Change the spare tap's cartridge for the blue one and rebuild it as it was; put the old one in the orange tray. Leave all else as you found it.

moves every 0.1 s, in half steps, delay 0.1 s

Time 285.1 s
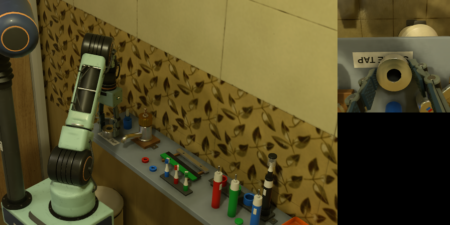C530 R452792712500600500417500556058e453676637

hold
hold
hold
hold
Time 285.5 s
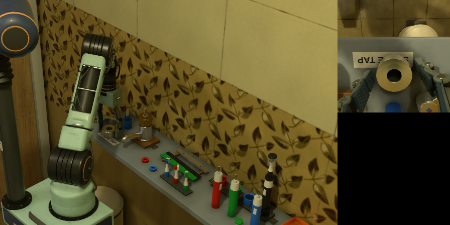C530 R452793712500600500417500555076e453677638

R500488500
R500470500
R502442502500514500500
R504418499500538500500
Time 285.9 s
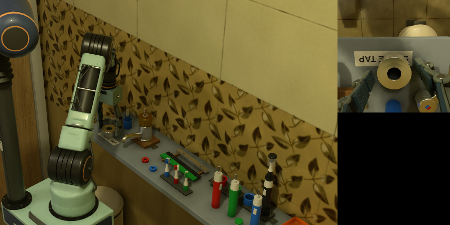C530 R452788712500600500417500556076e452674635

R510406499500562500490
R518410495498580500500
R523420495498590500500
R529430492498592500500
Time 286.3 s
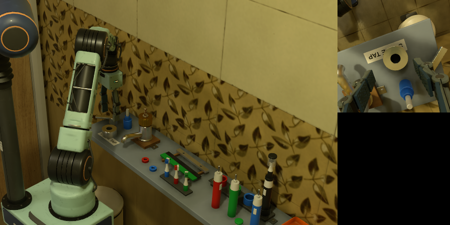C530 R454771712500600500447500585069e449669630

R539440488498592500500
R549450487500592500500
R557460486500590498500
R562466483498590500500
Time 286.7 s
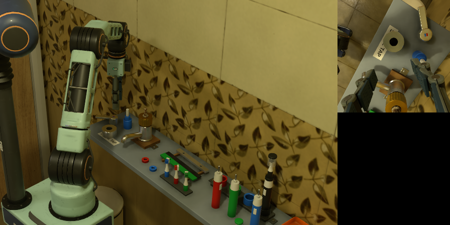C530 R462757710500600500514500599066e447666625

R570476480498592500500
R579486476500592498500
R579502476500584498500
R570520480500566500500
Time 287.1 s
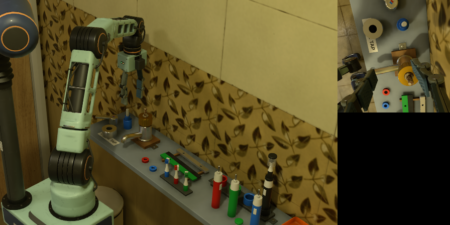C530 R477752705500600500573500568066e449665624

R551536486500546500500
R521544493
R502534498500504498500
R498516500
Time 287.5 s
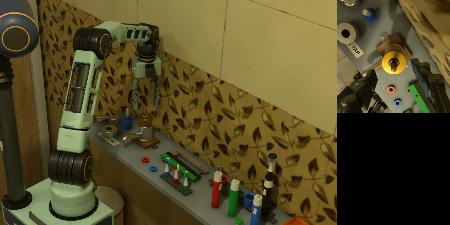C530 R488758702500600500592500539066e451666625

hold
R500500500
hold
R500506500
R500518500
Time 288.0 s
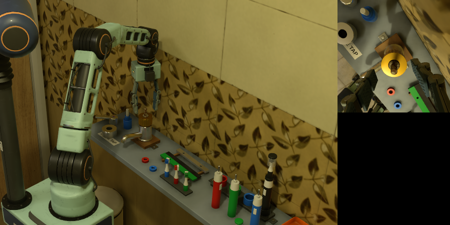C530 R488760702500600500592499538066e451667626

R500530500
R500538502
R500536502
R500528500
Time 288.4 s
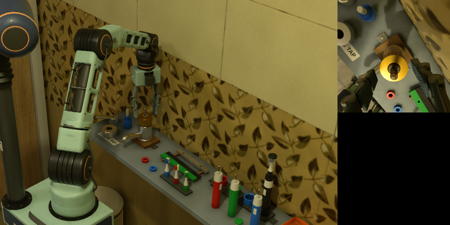C530 R488767702500600500592500538066e451668628

R500518498
hold
hold
R498498500500500502472
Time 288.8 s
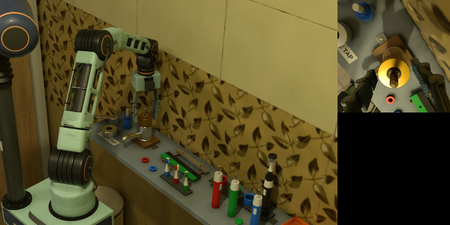C530 R488770702500600500592500539066e452669629

hold
hold
hold
R498500500
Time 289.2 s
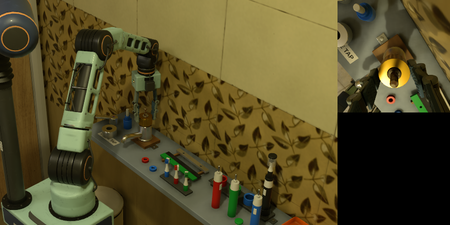C530 R488770702500600500592500538051e452669629

hold
hold
hold
R498500500500492500500
R498500500500478500500
